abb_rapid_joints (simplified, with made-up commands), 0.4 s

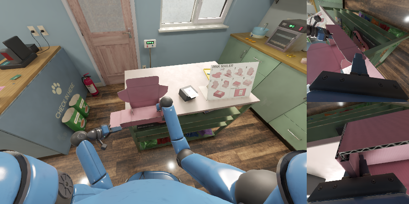R joints -18 18 101 -3 -94 6, 593 -60 884, 41 8 -91, -19 98 0, 13. L joints 36 -11 127 57 -103 7, 411 229 916, 51 -64 -57, -12 60 -79, 0. Torso joints 636. Base. Head 0 50. Camera 106 0 1558, 64 0 -77, 0 -100 0
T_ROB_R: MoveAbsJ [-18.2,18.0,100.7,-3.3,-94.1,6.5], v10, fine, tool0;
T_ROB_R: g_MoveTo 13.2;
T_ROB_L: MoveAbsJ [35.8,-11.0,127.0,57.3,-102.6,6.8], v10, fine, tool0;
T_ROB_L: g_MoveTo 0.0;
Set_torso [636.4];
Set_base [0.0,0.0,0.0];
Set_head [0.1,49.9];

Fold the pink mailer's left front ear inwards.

T_ROB_R: MoveAbsJ [-18.2,17.9,100.8,-3.4,-94.0,6.4], v10, fine, tool0;
T_ROB_R: g_MoveTo 6.3;
T_ROB_L: MoveAbsJ [25.1,-2.2,118.5,53.9,-97.0,12.7], v200, fine, tool0;
T_ROB_L: g_MoveTo 0.3;
Set_head [0.2,50.0];
